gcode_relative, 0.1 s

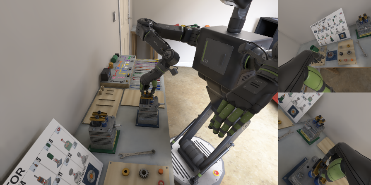R 439 -65 175, 2 0 -100, 97 -24 2, 10, tips 15 29 124, 15 64 126, 7 43 74, -10 40 66, -21 39 60. L 405 345 339, 0 0 -100, -100 0 0, 96, tips 15 12 123, 21 -106 124, 4 -106 125, -13 -107 122, -28 -104 102. Base. Camera 780 530 652, -36 -74 -56, -90 43 2

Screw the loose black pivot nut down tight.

T1 G91 G1 X0.0 Y0.0 Z0.0 A0.0 B0.0 C0.0 S3.4
T1 M100 (thumb) 0.0 2.1 0.0
T1 M100 (index) 0.5 -2.9 0.0
